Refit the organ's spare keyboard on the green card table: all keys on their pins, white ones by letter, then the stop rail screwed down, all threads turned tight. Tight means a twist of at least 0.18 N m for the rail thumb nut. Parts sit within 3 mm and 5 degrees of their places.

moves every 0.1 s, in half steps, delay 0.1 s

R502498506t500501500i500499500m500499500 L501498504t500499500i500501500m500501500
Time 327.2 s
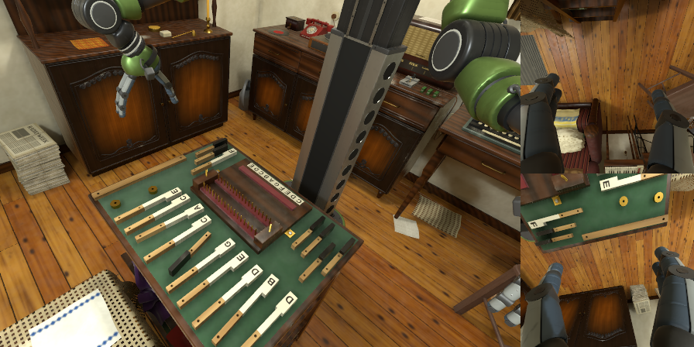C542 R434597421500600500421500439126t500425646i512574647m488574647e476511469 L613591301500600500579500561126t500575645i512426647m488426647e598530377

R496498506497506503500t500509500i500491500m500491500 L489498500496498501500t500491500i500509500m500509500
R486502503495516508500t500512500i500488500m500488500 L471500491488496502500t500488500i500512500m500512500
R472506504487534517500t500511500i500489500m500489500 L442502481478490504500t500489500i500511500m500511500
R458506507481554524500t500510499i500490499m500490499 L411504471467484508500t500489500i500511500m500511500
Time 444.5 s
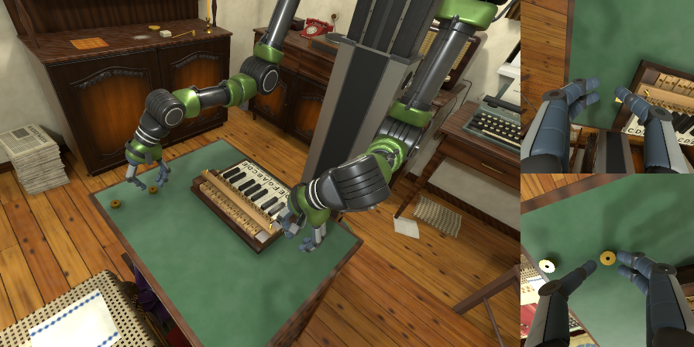C542 R436645393500600500582500557028t500476645i512522646m488522647e509586467 L536629342500600500418500557021t500520646i512481647m488482646e601592400

R502522502
R500516502
R500510502
hold
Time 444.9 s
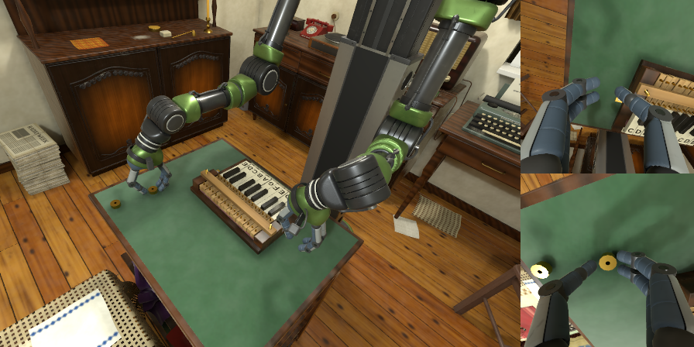C542 R436649393500600500582500557028t500476645i512522646m488522647e509586467 L536629342500600500418500557021t500520646i512481647m488482646e601592400

hold
hold
Rt500504500i500496500m500496500 L519498486t500504500i500496500m500496500
R502500502m500495500 L536498468
R502502502t500505500i500496500 L549498454
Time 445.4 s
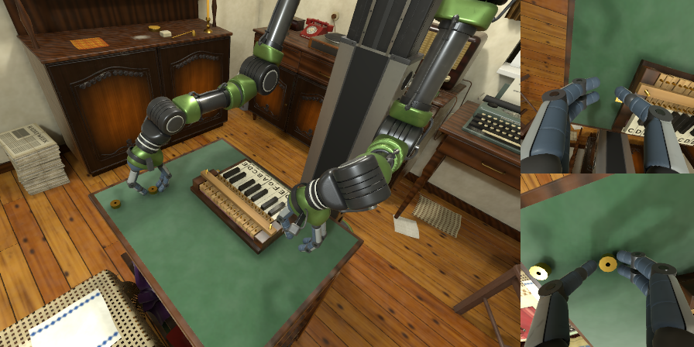C542 R436650393500600500582500557027t500477645i512521646m488522647e509586467 L536629342500600500418500557022t500520646i512481647m488481646e601592400

Rt500505500i500496500m500495500 L549500453m500498500
Rt500502500i500496500m500495500 L534500468
Ri500500501m500499500 L517500484500500500500
Rt500506498i500496499m500496499
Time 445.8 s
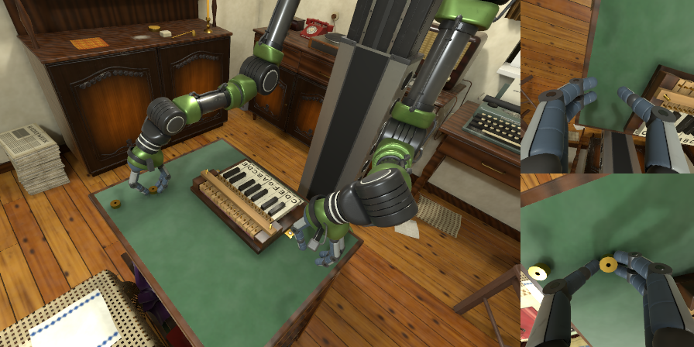C542 R436650393500600500582500557019t500481646i512518647m488517647e509586467 L544629334500600500418500557028t500523646i512478647m488478646e602591397

R500496502t500512495i500492497m500493497 L500498502
R504484499t500515493i500488495m500489495
R513468495t500514494
R536442486t500513495i500487495m500489496
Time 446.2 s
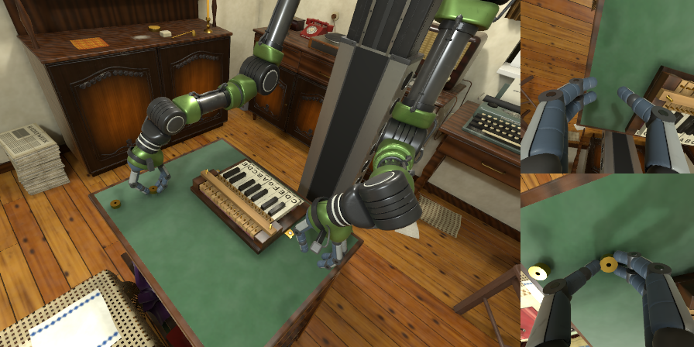C542 R436649393500600500582500557016t500483644i512517647m488516646e509586467 L544629334500600500418500557029t500523646i512478647m488478646e602591397

R558420477
R580412470 L502498502
R590416464
R596440461
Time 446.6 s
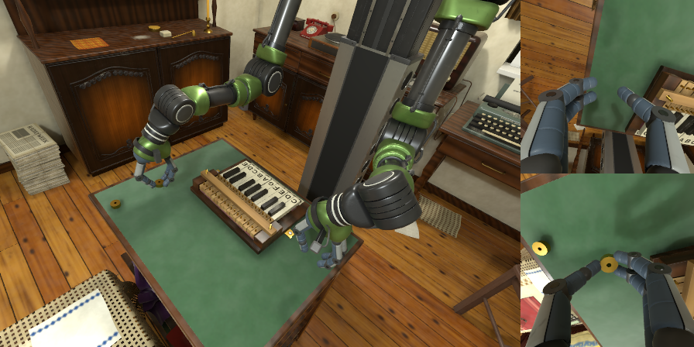C542 R447636389500600499582501557016t500484644i512517647m488516646e515588467 L545629334500600500418500557029t500523646i512478647m488478646e602591397

R596464461
R596486461
R596494461
R596498461
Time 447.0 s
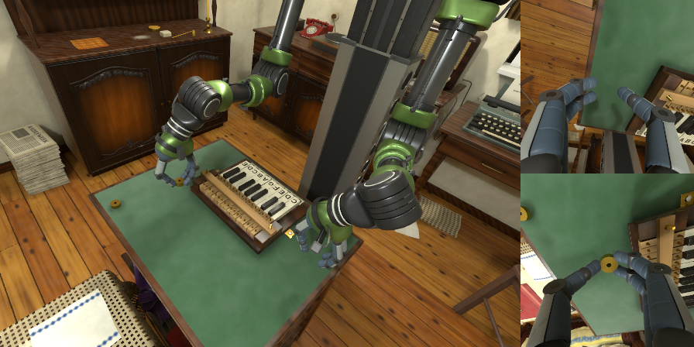C542 R461630382500600499582500557016t500484644i512517647m488516646e519588467 L545629334500600500418500557029t500523646i512478647m488478646e602591397

R596498461
R596498463
R596498461
R598498460
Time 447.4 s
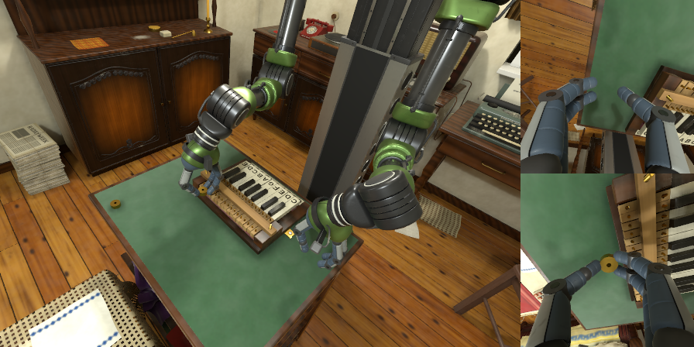C542 R478629375500600500582500557016t500484644i512517647m488516646e523589465 L545629334500600500418500557029t500523646i512478647m488478646e602591397

R596498461
R596498461
R596498463
R596498463
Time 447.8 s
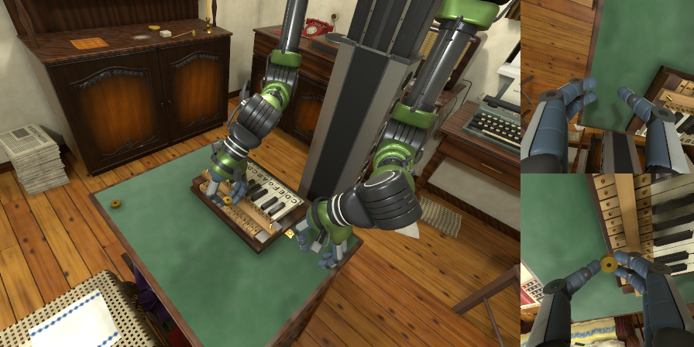C542 R495629368500600500582500557016t500484644i512517647m488516646e527588462 L545629334500600500418500557029t500523646i512478647m488478646e602591397

R596498463
R592496462
R587498465
R566496473
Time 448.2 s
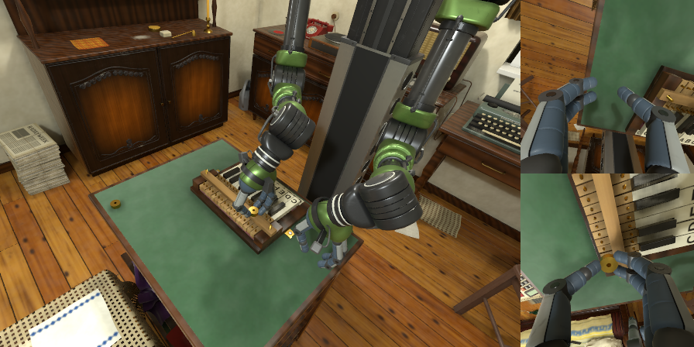C542 R512629361500600500582500557016t500484644i512517647m488516646e532586457 L545629334500600500418500557029t500523646i512478647m488478646e602591397

R544498484
R521500493
R510504500t500512496i500486494
hold
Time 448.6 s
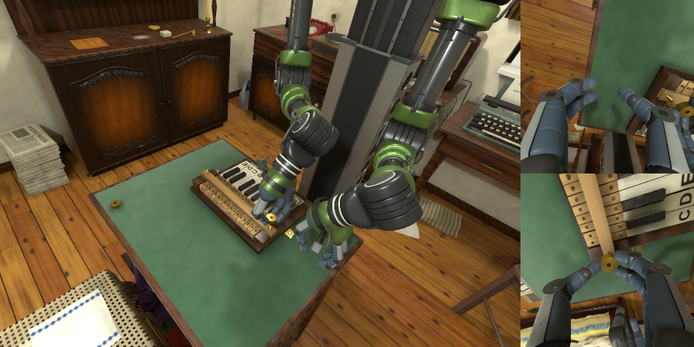C542 R521629357500600500582500557016t500484644i512517647m488516646e535584453 L545629333500600500418500557029t500523646i512478647m488478646e602591397

R500504502
hold
R498500502
hold
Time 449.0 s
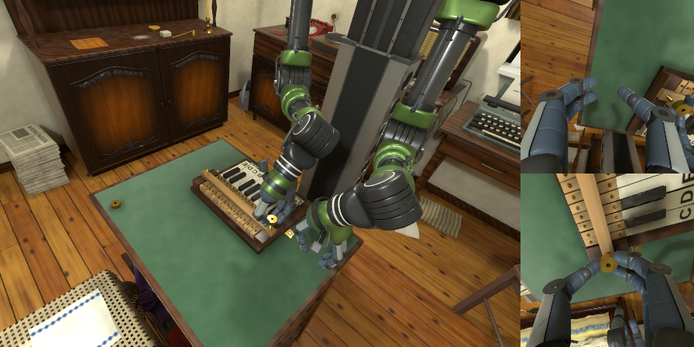C542 R522630357500600500582500557016t500483645i512516646m488515646e535584453 L545629334500600500418500557029t500523646i512478647m488478646e602591397

hold
hold
hold
R499498504
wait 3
R501502504
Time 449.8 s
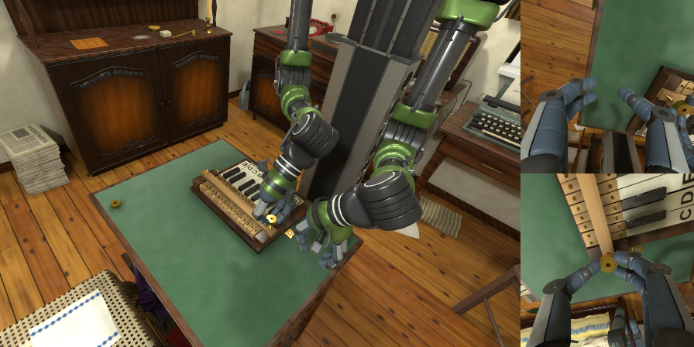C542 R521630357500600500582500557016t500483645i512516646m488515646e535585453 L545629334500600500418500557029t500523646i512478647m488478646e602591397

R501506506
R503508505
R503508505
R503508503
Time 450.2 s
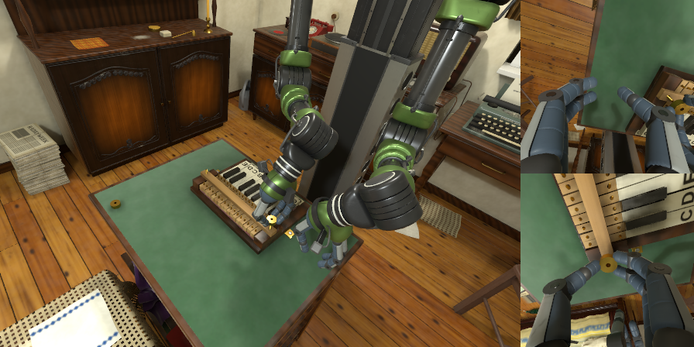C542 R522631357500600500582500557016t500483645i512516646m488515646e535585454 L545629334500600500418500557029t500523646i512478647m488478646e602591397

R501510504
R500512502
R498514502
R498512502
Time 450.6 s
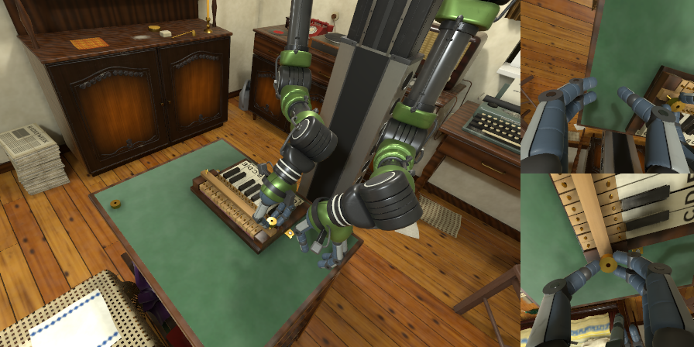C542 R522633357500600500582500557016t500483645i512516646m488515646e535585454 L545629334500600500418500557029t500523646i512478647m488478646e602591397

R499514504
hold
hold
hold
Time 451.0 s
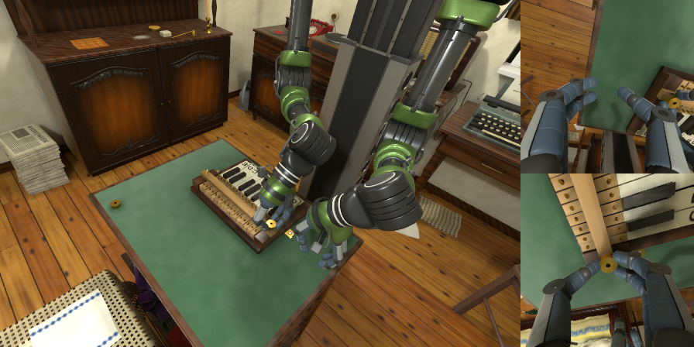C542 R522636357500600499582500557016t500482645i512516646m488515646e535585454 L545629333500600500418500557029t500523646i512478647m488478646e602591397

Ri500488496
hold
Rt500510496i500491497m500493497
R499500504t500504499i500497499m500498499
Rt500499500i500501500m500501500
Rt500498500i500502500m500502500
Rt500497500i500503500m500503500
R501498504t500497500i500503500m500503500
R500492502m500503500
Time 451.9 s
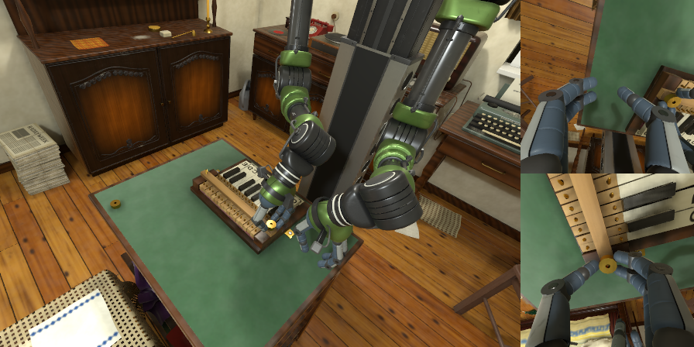C542 R522636357500600500582500557021t500480645i512518646m488517646e535585454 L545629334500600500418500557029t500523646i512478647m488478646e602591397

R498474502m500503500
R491456504t500499500i500501500m500503500
R463448508i500502500
R432452515t500499500
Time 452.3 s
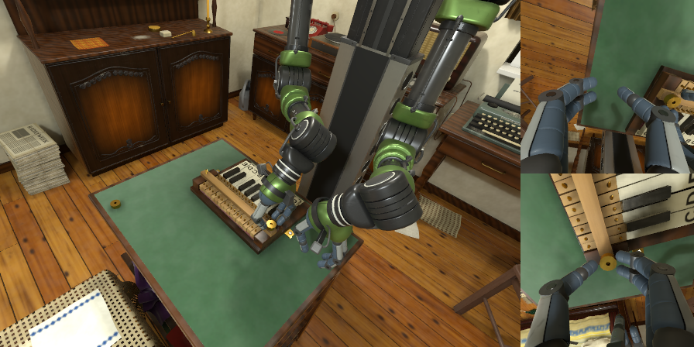C542 R521632358500600499582500557026t500477645i512520646m488521646e535585454 L545629334500600500418500557029t500523646i512478647m488478646e602591397

R402468521m500501500
R385484525
R375496527
R373498526
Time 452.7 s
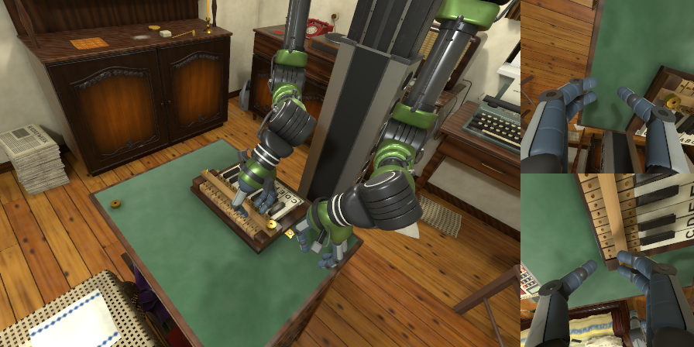C542 R504626361500600500582500557028t500477645i512522646m488522646e528586456 L545629334500600500418500557029t500523646i512478647m488478646e602591397

R373498528
R375498527
R373498528
R373498526500500502500
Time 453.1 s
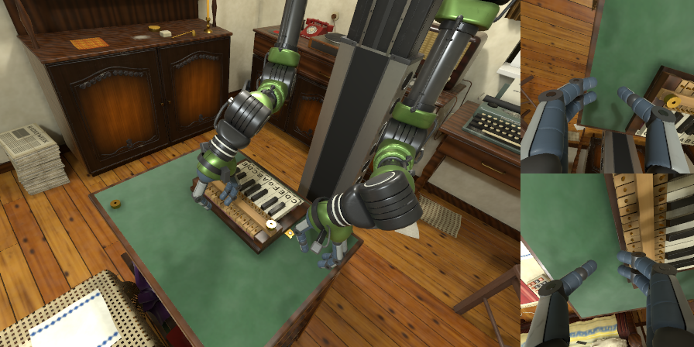C542 R484626364501600500582500557028t500477645i512522646m488522646e523585456 L545629334500600500418500557029t500523646i512478647m488478646e602591397

R373498526
R373498526
R373500528
R373498526
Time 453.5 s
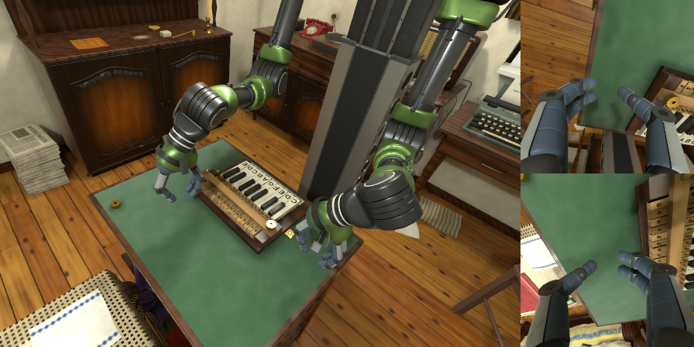C542 R459626369500600500582500557028t500477645i512522646m488522646e512582455 L545629334500600500418500557029t500523646i512478647m488478646e602591397

R374498525
R374498525
R375498527
R377500527
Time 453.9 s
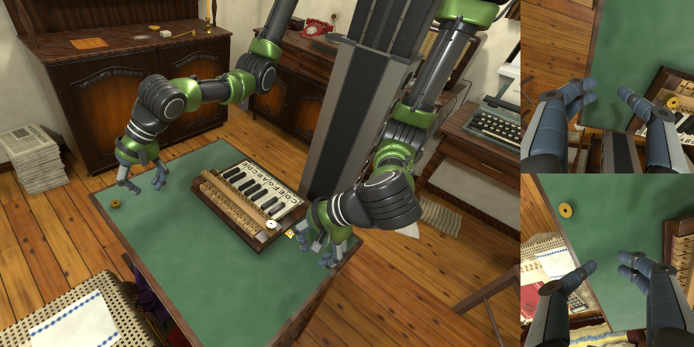C542 R440626373500600500582500557028t500477645i512522646m488522646e504579453 L545629334500600500418500557029t500523646i512478647m488478646e602591397

R389514524
R404534521
R437560514
R469576507
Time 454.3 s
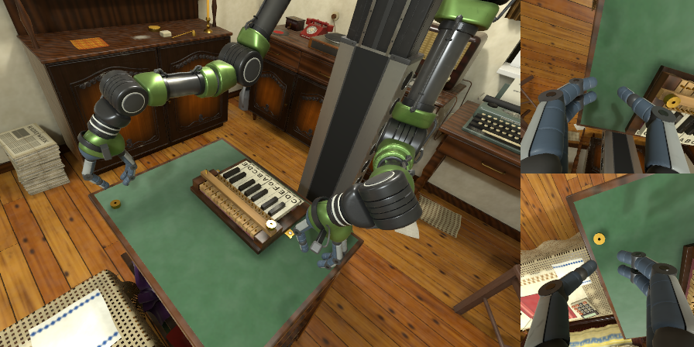C542 R419629377500600500582499557028t500477645i512522646m488522646e493572450 L545629334500600500418500557029t500523646i512478647m488478646e602591397

R493570504
R503552503
R502526502
R502510502
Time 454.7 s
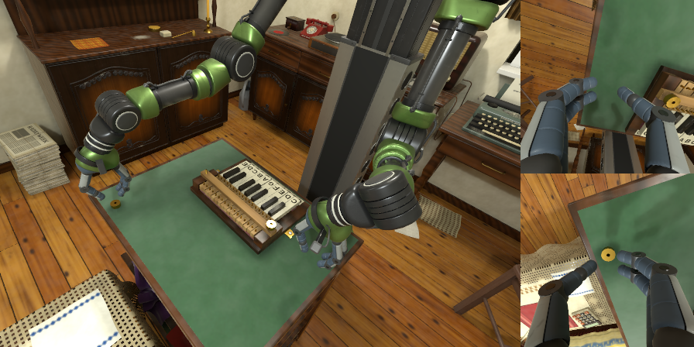C542 R415642377500600500582500557028t500477645i512522646m488522646e489569448 L545629334500600500418500557029t500523646i512478647m488478646e602591397

hold
hold
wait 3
R502496500
hold
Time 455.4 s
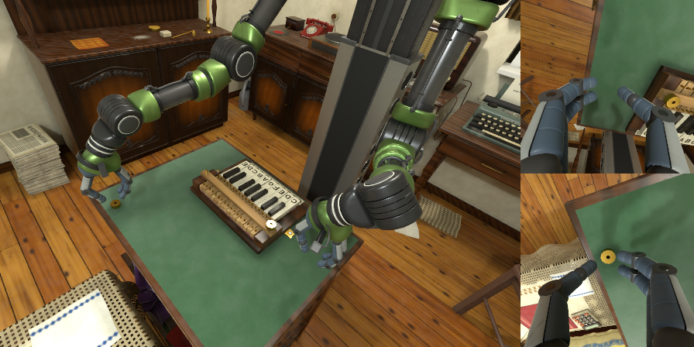C542 R415643377500600500582500557028t500477645i512522646m488522646e489569448 L545629334500600500418500557029t500523646i512478647m488478646e602591397

hold
R502498502
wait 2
R503506503
R503512503
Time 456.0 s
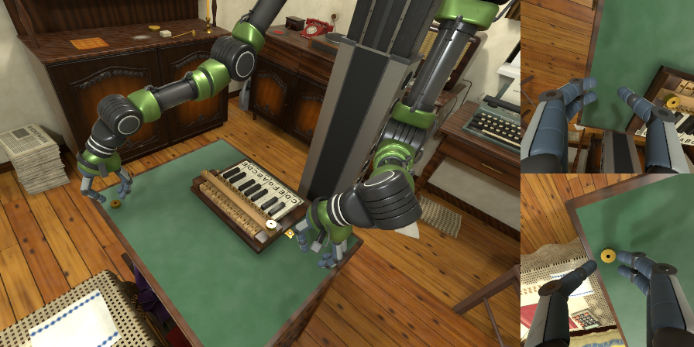C542 R415643377500600500582500557028t500477645i512522646m488522646e489569448 L545629334500600500418500557029t500523646i512478647m488478646e602591397

R503520503
R500524502
R500524502
R500522502
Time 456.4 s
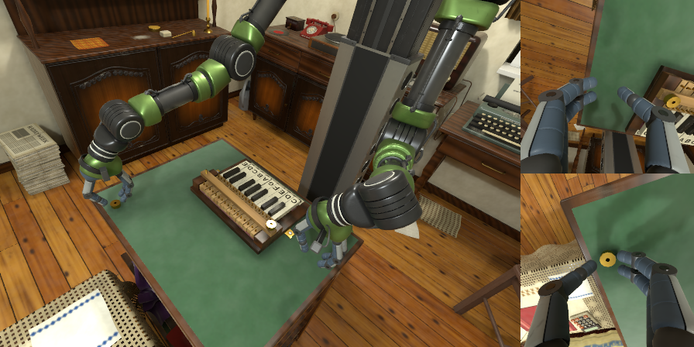C542 R415646377500600500582500557028t500477645i512522646m488522646e489568447 L545629334500600500418500557029t500523646i512478647m488478646e602591397

R502516502
R502510502
hold
hold
